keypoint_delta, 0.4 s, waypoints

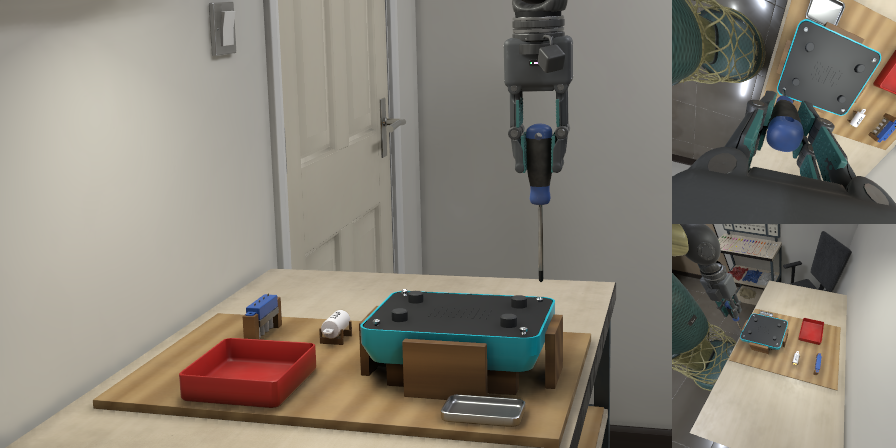R 248 208 1366, 1 100 -1, -97 1 26, 31. Base. Camera 1339, -1 20 98, 100 4 0

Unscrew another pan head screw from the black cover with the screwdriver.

R500500501488500497508499503 B500500500
